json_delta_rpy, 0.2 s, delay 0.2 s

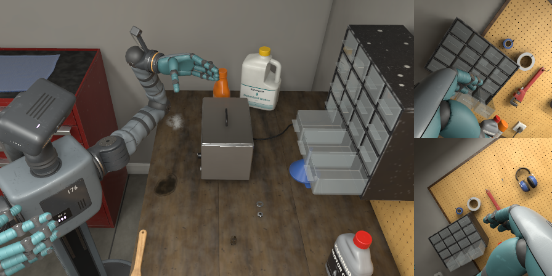R 349 -108 474, -19 98 -10, 89 21 41, 96, tips 15 -12 123, 21 106 124, 4 106 125, -13 107 122, -28 104 102. L 219 397 460, 95 -28 -16, -31 -93 -19, 96, tips 15 12 123, 21 -106 124, 4 -106 125, -13 -107 122, -28 -104 102. Camera 808 -135 968, -53 52 -67, 70 72 0

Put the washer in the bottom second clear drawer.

{"right": {"position": {"x": 0.0, "y": -0.1, "z": 0.0}}, "left": {"position": {"x": 0.1, "y": 0.8, "z": 0.7}, "grip": 0.89, "index": {"index_x": -4.0, "index_y": 0.0, "index_z": 0.0}, "middle": {"middle_x": 0.0, "middle_y": 42.3, "middle_z": -15.0}, "ring": {"ring_x": 0.0, "ring_y": 42.0, "ring_z": -6.0}, "little": {"little_x": 2.0, "little_y": 24.0, "little_z": 7.0}}}
